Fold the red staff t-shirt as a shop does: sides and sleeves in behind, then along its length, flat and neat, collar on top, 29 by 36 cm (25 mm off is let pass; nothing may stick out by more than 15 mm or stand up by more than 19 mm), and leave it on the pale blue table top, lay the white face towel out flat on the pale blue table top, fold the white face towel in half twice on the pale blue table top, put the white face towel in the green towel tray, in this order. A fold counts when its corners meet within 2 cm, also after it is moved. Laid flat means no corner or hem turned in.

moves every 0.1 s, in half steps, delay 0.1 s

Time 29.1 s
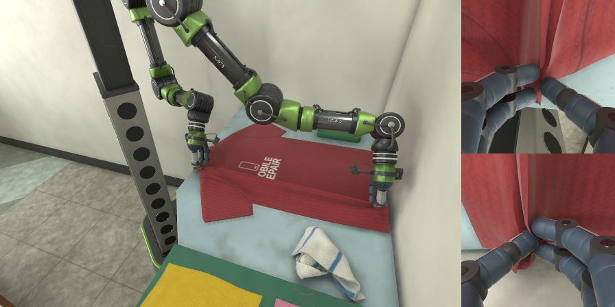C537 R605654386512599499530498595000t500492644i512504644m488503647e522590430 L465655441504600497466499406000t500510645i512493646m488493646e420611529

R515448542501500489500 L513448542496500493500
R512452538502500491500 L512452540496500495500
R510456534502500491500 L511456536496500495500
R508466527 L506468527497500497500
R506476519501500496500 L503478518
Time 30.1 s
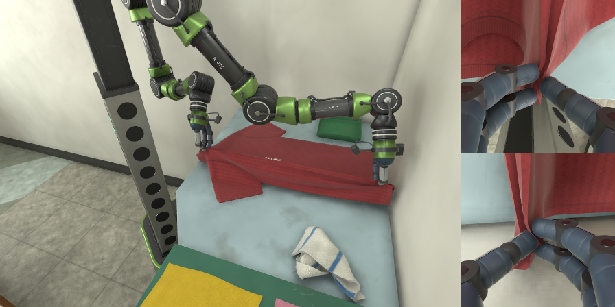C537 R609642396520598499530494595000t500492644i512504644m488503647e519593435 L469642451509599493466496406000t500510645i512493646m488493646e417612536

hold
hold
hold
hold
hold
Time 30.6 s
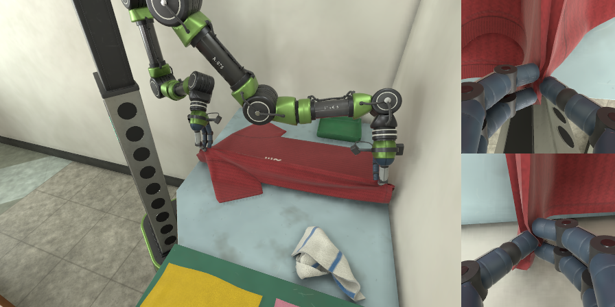C537 R609642396520598499530494595000t500492644i512504644m488503647e519593435 L469642451509599493466496406000t500510645i512493646m488493646e417612536

hold
hold
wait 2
R499492504499500498500 L499494504
R501488510501500496500 L501490510498500499500
R504476520500502494500 L504478520497500497500
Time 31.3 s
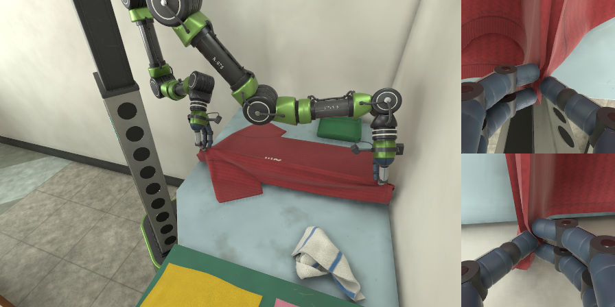C537 R609642396520598499530494595000t500492644i512504644m488503647e519593435 L469642451509599493466496406000t500510645i512493646m488493646e417612536

R507466531500502494500 L507468531497500497500
R512454540500502492500 L510456541496500495500
R514448548502500491500 L514450548496500493500
R517444549501500489500 L516446552494498493500
R516444552501500489500 L516446552494498493500
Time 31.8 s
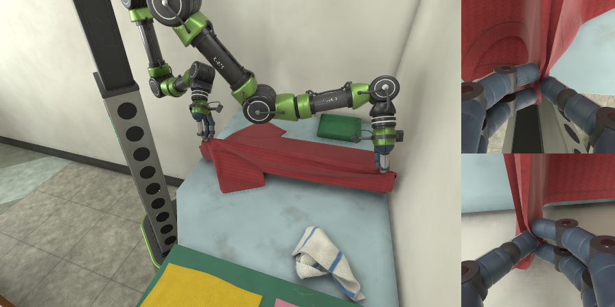C537 R611635403525597499531492595000t500492644i512504644m488503647e519593437 L472635458512599490466495406000t500510645i512493646m488493646e416613538

R515442550501502489500 L516446552494500493500
R515442550501502489500 L518444551496500493500
R517442549501502489500 L518444551496500493500
R518444551501500489500 L515444550496500493500
R516444552501500489500 L516446552496500493500
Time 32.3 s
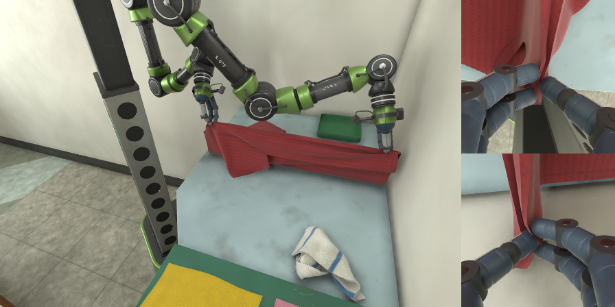C537 R616623413533595499531490594000t500492644i512504644m488503647e520593441 L476623469516598486466492406000t500510645i512493646m488493646e414613541

R516444552501500489500 L516444552494500493500
R516442552501502489500 L516444552494498493500
R517442549501502489500 L515446550494498493500
R514448546501502489500 L514450548496498493500
R512454540501500489500 L513456542
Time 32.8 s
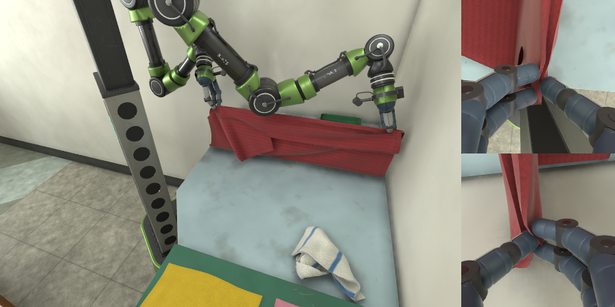C537 R620612424540592500531487594000t500492644i512504644m488503647e523591445 L480612479521596481467489406000t500510645i512493646m488493646e415613542

R507464531 L507464531499500496500
R504474522501500496500 L504476522499500496500
R502484512
hold
R499496502 L497498503500500500500
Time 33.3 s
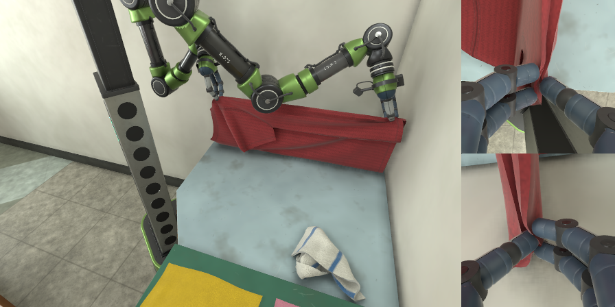C537 R622606429543590500531485594000t500492644i512504644m488503647e525590448 L482606485524595480466489406000t500510645i512493646m488493646e417613541

hold
hold
hold
hold
hold
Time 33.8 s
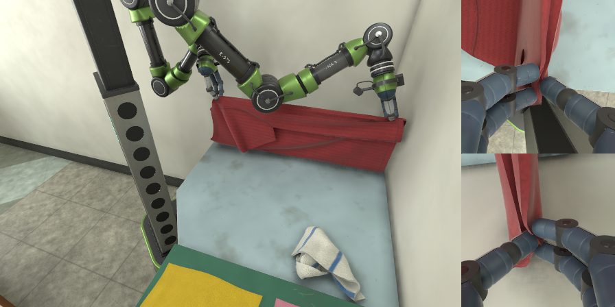C537 R622606429543590500531485594000t500492644i512504644m488503647e525590448 L482606485524595480466489406000t500510645i512493646m488493646e417613541

L496498501
hold
hold
hold
hold
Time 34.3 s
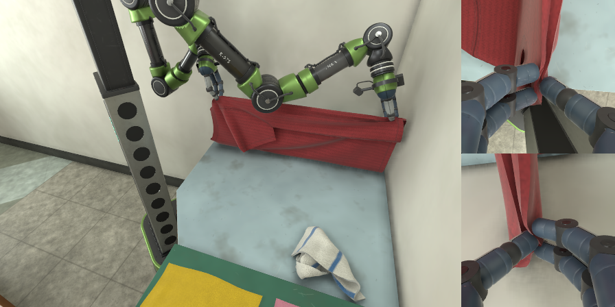C537 R622606429543590500531485594000t500492644i512504644m488503647e525590448 L482606485524595480466489406000t500510645i512493646m488493646e417613541

hold
hold
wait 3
R497500497 L495502497
R493504492 L493506492501500502500
R490512482501500502500 L488514483502500501500
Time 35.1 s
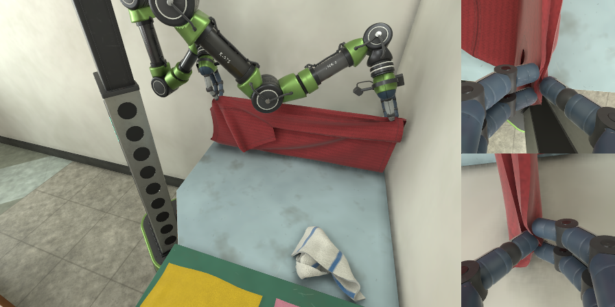C537 R622606429543590500531485594000t500492644i512504644m488503647e525590448 L482606485524595480466489406000t500510645i512493646m488493646e417613541

R487518472 L485520471505500503500
R485526463501498504500 L482528462507500502500
R480532456504498505500 L481534458509500502500
R478538454504498505500 L480538456509500502500
R480538454506498505500 L478540456511500501500
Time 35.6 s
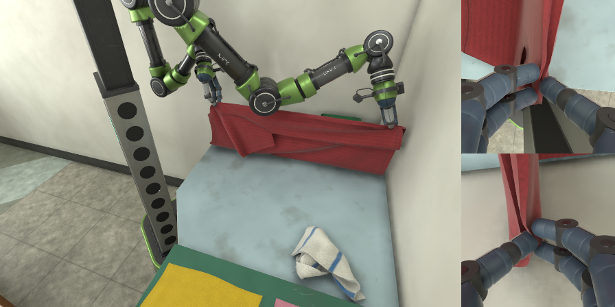C537 R620610423541591501530485594000t500492644i512504644m488503647e523591445 L480611479522596484467492406000t500510645i512493646m488493646e417613541

R480540456506498505500 L478540456511500501500
R480538456506500505500 L478540456511500501500
R480540456504500505500 L480540454509500502500
R480540456504500505500 L480540454509500503500
R481540458506498505500 L480540456509500503500
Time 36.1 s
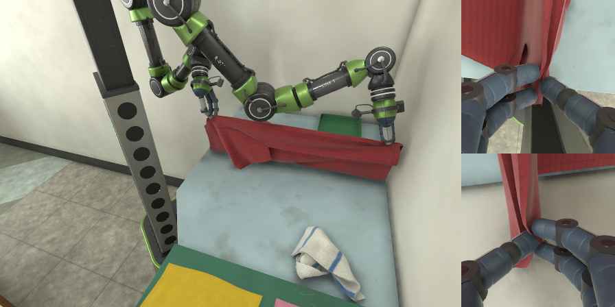C537 R616619414538592505530483594000t500492644i512504644m488503647e520593440 L476619470521597492467499406000t500510645i512493646m488493646e416613539

R480540456506498505500 L480542456511500501500
R480540456506498505500 L480542456511500501500
R480540456506498505500 L478542456511500501500
R480540456506498505500 L478540456509500502500
R480538456506498505500 L480540456509500502500
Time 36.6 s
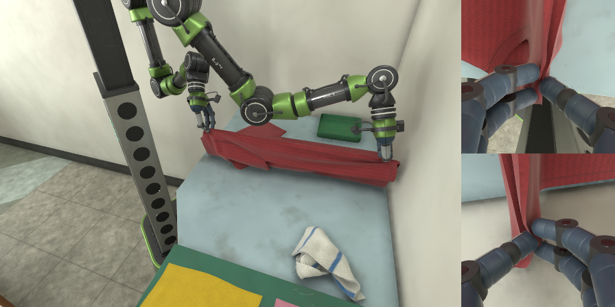C537 R612628405534594509530480593000t500492644i512504644m488503647e517595436 L472628460519598500467506406000t500510645i512493646m488493646e417612535

R480540456506500505500 L480540456509500502500
R481540458506498505500 L480542456511500501500
R480540456506498505500 L478542456511500501500
R480540456506498505500 L480542456511500501500
R480540456506500505500 L480542456511500501500
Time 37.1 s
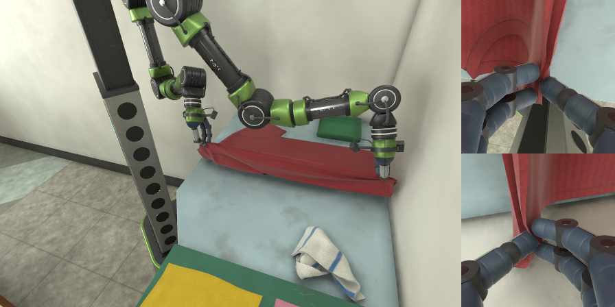C537 R609637395530594514529477593000t500492644i512504644m488503647e516595432 L469637451518598507467513407000t500510645i512493646m488493646e419611530

R481540458506498505500 L480542456511500501500
R481540458505498503500 L480542456511500501500
R483540457507498502500 L481542458511500501500
R482540455507498502500 L480542456511498501500
R480540456507498502500 L480542456511498501500
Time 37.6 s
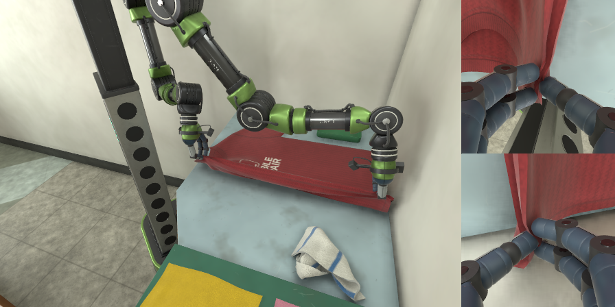C537 R605647386527594518529474592000t500492644i512504644m488503647e515594427 L465647442517597516467521408000t500510645i512493646m488493646e421610523

R480540456507498502500 L478542456511498501500
R480540456506498505500 L481542458511500501500
R480540456506500505500 L479542458511500501500
R481540458506500505500 L481542458511500501500
R482538462507500502500 L482538460508498500500
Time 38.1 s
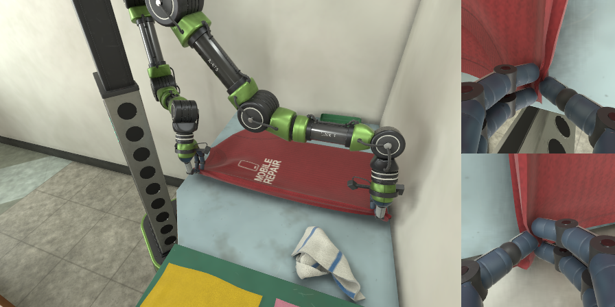C537 R601656377524594524528470591000t500492644i512504644m488503647e517591421 L461656433516596524468529410000t500510645i512492646m488492646e423606514

R485532465504498501500 L483534463508498500500
R488524474504498501500 L486526473506498500500
R490514482 L490518482504500501500
hold
hold
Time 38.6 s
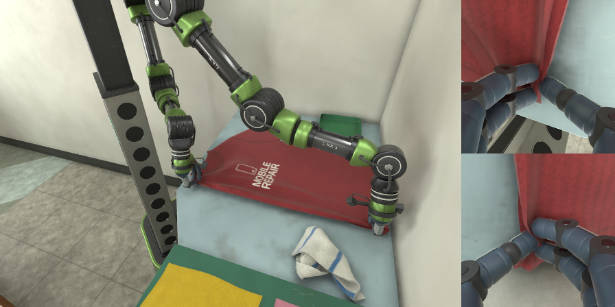C537 R599663370523593528528466590000t500492644i512504644m488503647e519587415 L459663426516594531469534411000t500509645i512492646m488492646e424603505

hold
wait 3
Rt500530480i500480488m500472483 Li500526485
Rt500521487i500488493m500483489 Lt500478487i500517491m500517491
Rt500501497i500506499m500504497 Lt500498497i500499498m500499498
Rt500486501i500518502m500518499 Lt500513500i500486500m500486500
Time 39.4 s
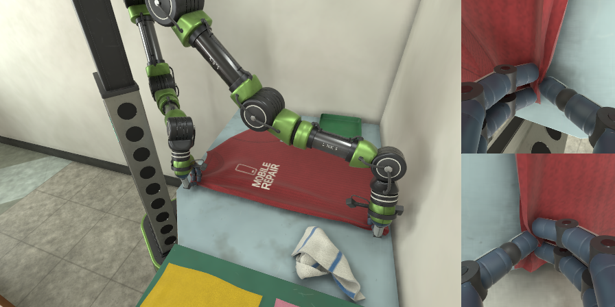C537 R599663370523593528528467590000t500492644i512504644m488503647e519586415 L459663426516594531468534411000t500510645i512492646m488492646e424602505

Rt500483502i500519503m500520500 Lt500516501i500484501m500484501
Rt500483503i500517503m500519501 Lt500516502i500485501m500484501
Rt500493501i500507501m500509501 Lt500507501i500493501m500493501
Rm500502500 Lt500501500i500498500m500498500
Rt500501500i500499500 Lt500499500m500501500
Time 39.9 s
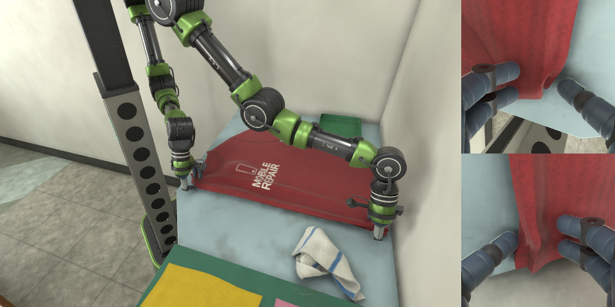C537 R599663370523593528528467590031t500475645i512523647m488524646e519586415 L458663426516594531468534411031t500525645i512476647m488476647e424602505

Rm500499500 L498498499i500501500
R496496499
R496494499 L497496497
R495492497 L498494499
R498492499 L497492497
R497492497 L498492499
R498490499 L495492497
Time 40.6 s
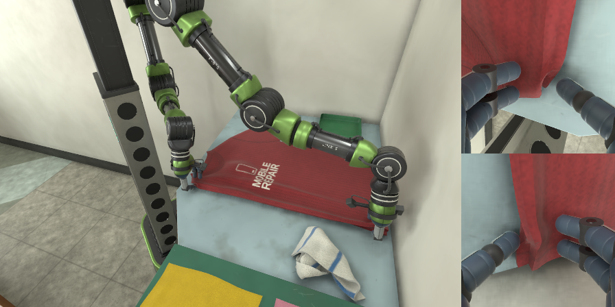C537 R598662369523593528528467590030t500476645i512523647m488523646e519586415 L458662425516594531468534411030t500524645i512477647m488477647e424602505

R495488497 L496490499
R495484497498500501500 L495486497498500501500
R495480497496500501500 L497482497496500501500
R495472497492500502500 L497474497492500502500
R496466501490502501500 L498468499490500503500
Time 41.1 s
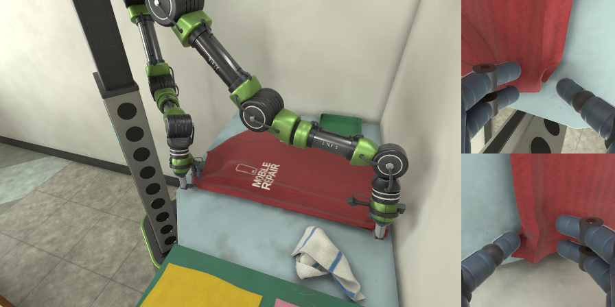C537 R598660368522594526528468590030t500476645i512523647m488523646e518587415 L458660424515594529468533411030t500524645i512477647m488477647e424602504

R497456503485502500500 L499458502487500504500
R498450507484502501500 L498452507485500507500
R501446510482502501500 L501448510485500507500
R502448514484502501500 L502450514485500507500
R502456514485500498500 L504458513487500504500
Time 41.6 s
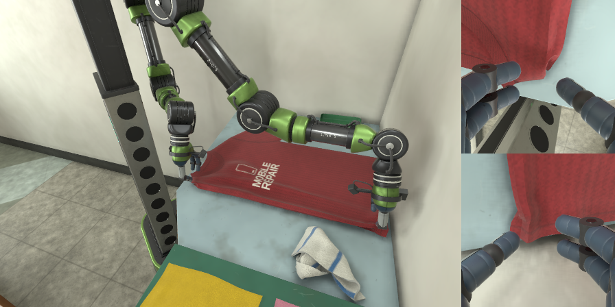C537 R598651369522596516530478593030t500476645i512523647m488523646e516590419 L458651425512597520467523408030t500524645i512477647m488477647e424604508

R501468510489500497500 L503468510490500503500
R498482509 L500482508
hold
hold
R498496501
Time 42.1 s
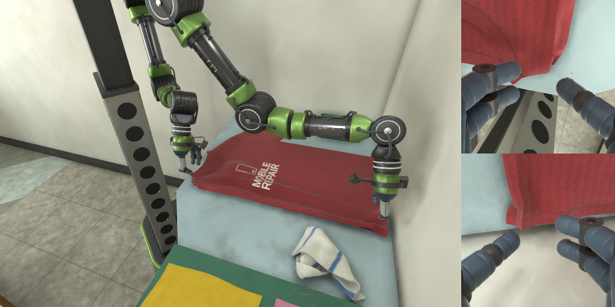C537 R599646371523597510530484594030t500476645i512523647m488523646e515593422 L459646426510598515467517407030t500524645i512477647m488477647e424605512

hold
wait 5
R498500501498500501500t500508500i500491500m500492500 L499500498498500501500t500492500i500509500m500508500
R498502501t500504499i500497499m500498500 L503504497t500497499i500503499m500503499
R498508501495500504500t500514495i500489496m500490497 L509510495495500504500t500486495i500511496m500511496
R498512499493500506500t500504500i500495500m500496500 L513516496493500504500t500496500i500505500m500505500
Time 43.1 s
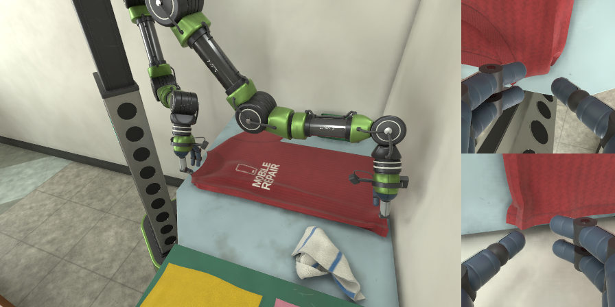C537 R599646371522597509530484594021t500481645i512518646m488519646e515593422 L459646426509599514467517407021t500520645i512482646m488481646e424605512

R497518497492500509500i500497501 L519520494491500505500t500498501i500503501m500502501
R499520496491500511500t500499503i500499502m500499502 L523524493489500505500t500501503i500501502m500500502
R499524496491500511500t500502502i500498501m500497501 L524526491490500507500t500498502i500502501m500503501
R499524496491500511500t500509496i500492497m500493497 L524526491490498507500t500488495i500510496m500510496
R497526497490500509500t500522488i500482492m500482492 L524526491490498507500t500498500i500501500m500503500
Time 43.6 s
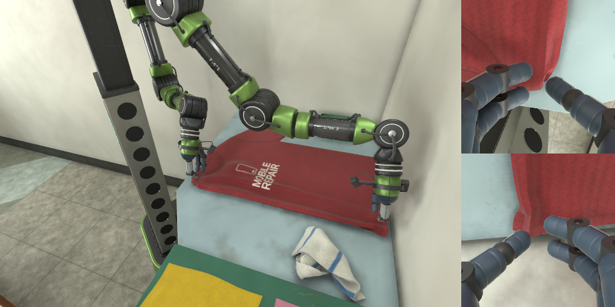C537 R599651370515599503531492595011t500486646i512513647m488514647e518591423 L464651424505600508466509406010t500514646i512487647m488486647e426605512

R497526497490498509500t500499500i500501500m500499500 L524528491489500505500
R497530497492498509500i500506503 L520530492489500505500m500497502
R499532496493500506500 L517532493491500505500
R498534499495500504500 L509536495
R498534501i500501500 L506538498
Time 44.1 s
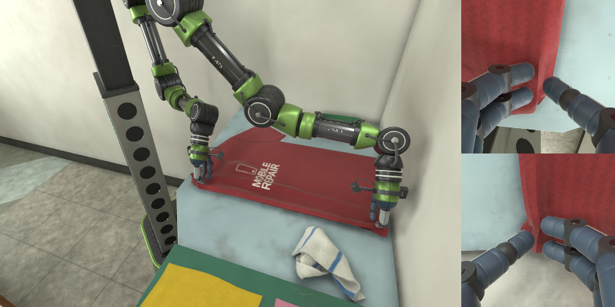C537 R599657369509600498530499595007t500488645i512512647m488511646e521588423 L469657422500600501466501406007t500513645i512488647m488489646e429605512

R496534501 L500536500
R496530501 L498530501
R496522501 L496524501
R498512501500500500500 L498516501
R498504501
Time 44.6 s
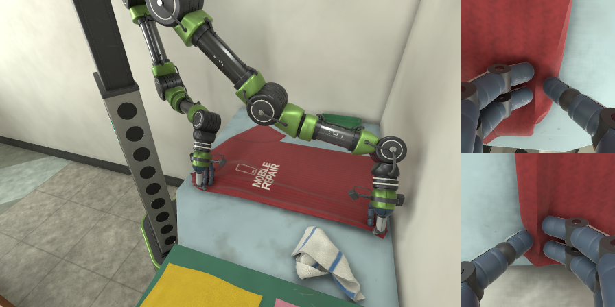C537 R599664368509600497530500595008t500487645i512512646m488511646e523586422 L469664422500600500466500406008t500513645i512488647m488488646e430604512

hold
hold
Ri500501501
Lm500499501
Rm500501501 L496504501
hold
Ri500501501 Lm500498501
hold
hold
Li500500501
Ri500501501
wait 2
Lm500498501
hold
R496498501 L496500501
R496492501i500502501m500501500 L496494501
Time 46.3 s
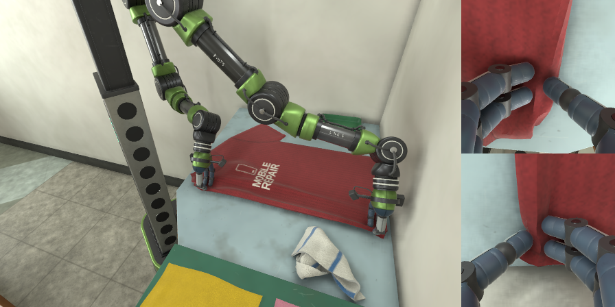C537 R599664369508600497530500595008t500487645i512512647m488512647e524585422 L469664422500600500467500406008t500513645i512488647m488488646e430604512

R496480501 L497482503
R496464501 L497466503
R497450505m500499500 L497452505
R497440511499500498500i500499500m500499500 L495442510i500500499m500501499
R496438520499500496500i500499499 L493440517
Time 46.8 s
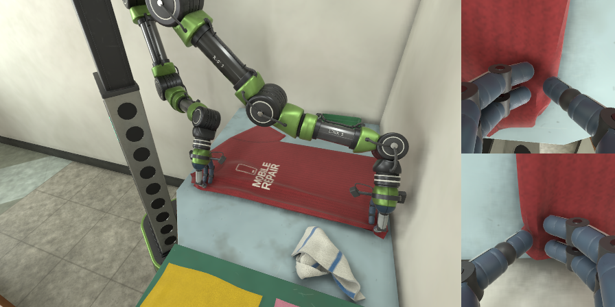C537 R599660369508600497530500595009t500487645i512513647m488513647e522587423 L469660422500600500466500406008t500513645i512488647m488487647e429605512

R496440528498500494500 L492440523
R497444530498500494500 L491446526
R499450530498500494500 L490452524
R499462523 L491464519500500500500
R497472518499500496500 L494474514
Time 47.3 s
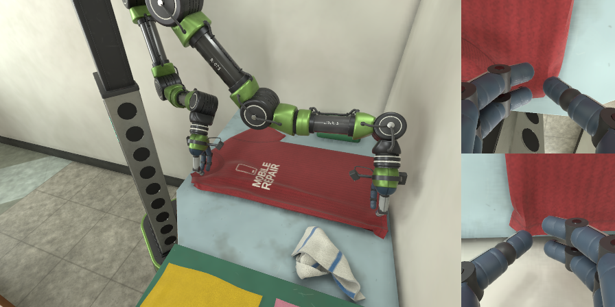C537 R599648373512599496530501595008t500487645i512512646m488512647e518592426 L468648426500600500466500406008t500513645i512488646m488488646e428606515

hold
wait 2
L498498501
hold
hold
R500496506t500493500i500507500m500507500 L498500509t500507500i500493500m500493500
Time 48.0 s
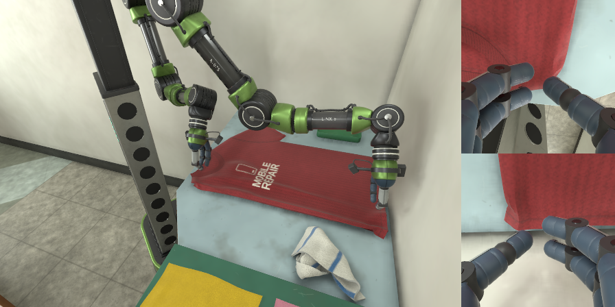C537 R599645376513599495530501595008t500487645i512512646m488512647e517593428 L468645428500600500466500406008t500513645i512488646m488488646e428606516

R502498512t500485500i500515500m500516500 L504500520t500516500i500485500m500485500
R504498526t500483500i500517500m500517500 L510500539t500517500i500483500m500483500
R507498538 L517500557
R509500550498498501500 L523500575500502500500
R510500555t500498500 L527502588
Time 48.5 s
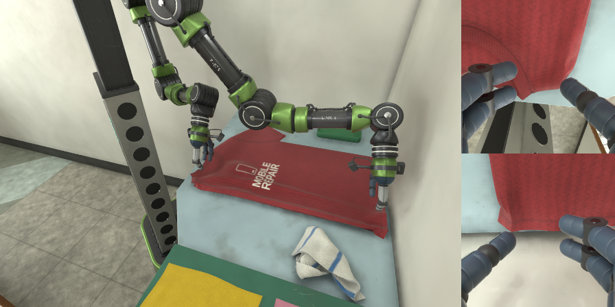C537 R600645379513599495530501595040t500471645i512527647m488527647e517593429 L469645433500600500466500406039t500529646i512473646m488473646e427607519

R512500559 L528502594
R514500561500498500500 L529502598
R514500561 L529502598
R512500561500498500500 L529502598
R512500561500498500500 L529502598
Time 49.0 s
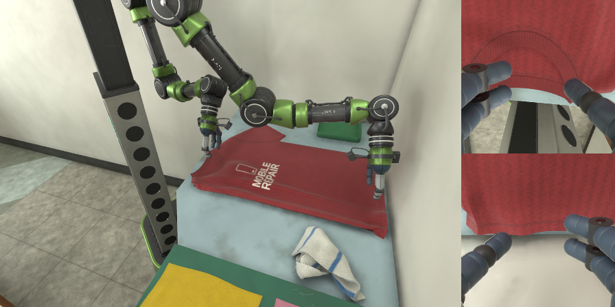C537 R603645391513599494529502596044t500469645i512530647m488530647e518594434 L476646452500600500466500406044t500531646i512470646m488470646e424610530

R512500561500498500500 L529502596502502499500
R513500557 L527502588
R511498549500498500500 L524502578
R507498538 L516500560
R504498526 L510500541
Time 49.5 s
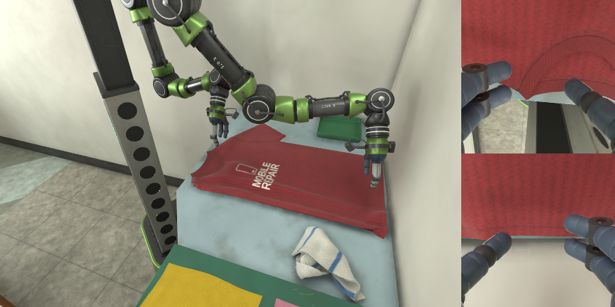C537 R606646403513599494528502596044t500469645i512530647m488530647e519594439 L482646471500600500465500406044t500531646i512470646m488470646e421612537

L504500522
hold
hold
hold
hold
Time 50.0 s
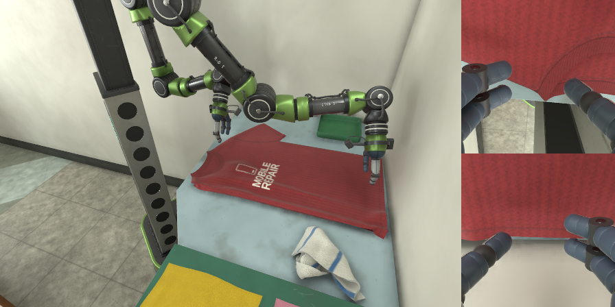C537 R607646406513599495527502596044t500469645i512530647m488530647e519594440 L484646476500600500465500406044t500531646i512470646m488470646e420612538

R496498501 L496498499
R492498502500498500500 L491498498 B503500499
R490498503 L487498498 B505499498
R487498504 L485500498 B508499496
R485498507500498500500 L482500497498498501500 B509499496
R481498506 L476500497 B511499495
R479498506500498500500 L472500496500496500500 B512499495
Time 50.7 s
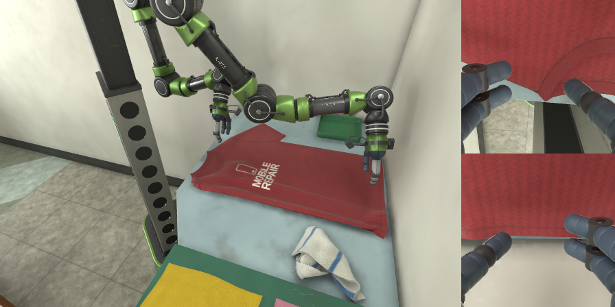C537 R607646406513599495527502596044t500469645i512530647m488530647e520595441 L485646476500600500464500407044t500531646i512470646m488470646e422612540

R475498506500496500500 L469498493 B513499494
R473498506 L466498491500496500500 B514499493
R471498509500496500500 L464500492 B515498493
R473498508 L462500493500496500500 B516498493
R471498509500496500500 L462500493 B517498492
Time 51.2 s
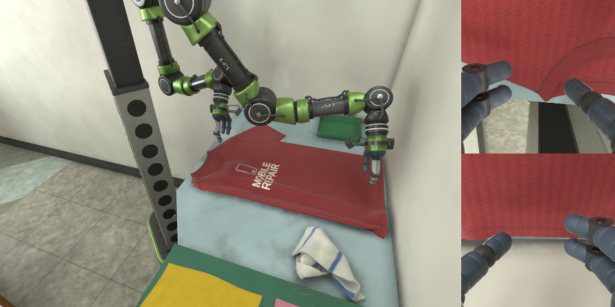C537 R607646406513599495527502596044t500469645i512530647m488530647e520598442 L485646476500600500464500407044t500531646i512470646m488470646e426613545

R471498509500496500500 L462500493500496500500 B517499492
R469498509500496500500 L460498493500496500500 B516499492
R471498509500496500500 L462498493 B516498493
R471496507 L462498493500496500500 B515498493
R473498506500496500500 L464500492 B514498494
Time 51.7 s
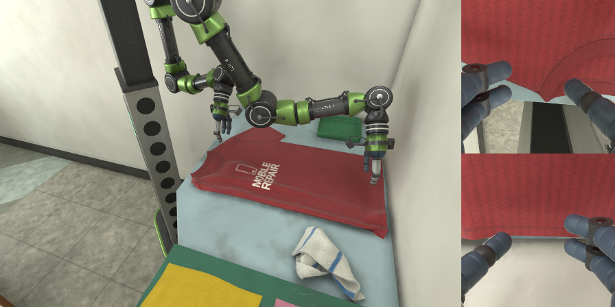C537 R607646406513599495527502596044t500469645i512530647m488530647e521602444 L485646476500600500464500407044t500531646i512470646m488470646e432613551

R475498506 L469500493498496501500 B513499494
R477498507 L469500495 B512499494
R479496506500498500500 L474500495 B511499495
R483498505 L478498496499498498500 B509499496
R485498505500498500500 L482498497 B507500497
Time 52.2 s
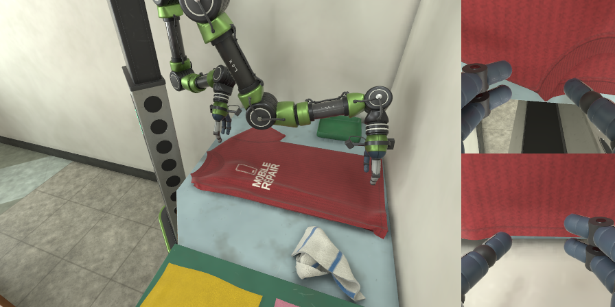C537 R607646406513599495528502596044t500469645i512530647m488530647e522604446 L484646476500600500464500407044t500531646i512470646m488470646e437613556

L487498498 B504500498
R490498503 L489500499
hold
hold
R498498501
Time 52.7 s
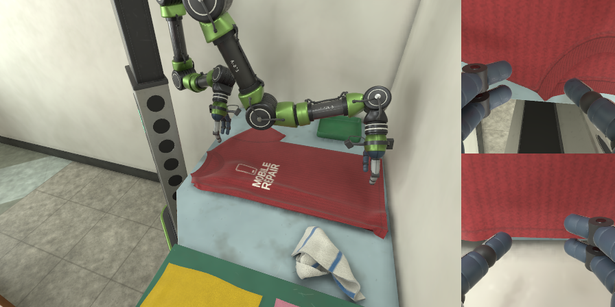C537 R607646406513599495527502596044t500469645i512530647m488530647e522605447 L484646476500600500464500407044t500531646i512470646m488470646e438613558

hold
hold
hold
hold
hold
R498488501e500490500 L498490501e500490500
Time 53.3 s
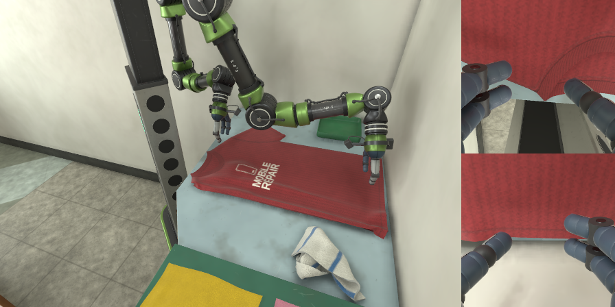C537 R607646406513599495527502596044t500469645i512530647m488530647e522605447 L484646476500600500464500407044t500531646i512470646m488470646e438613558

R498474501e500474500 L498474501e500476500
R498456501e502458499 L498458501e500458500
R496448501e500450500 L496450501e500450500
R496452501e500454500 L496456501e500454500
R496468501e500468500 L496470501e500470500
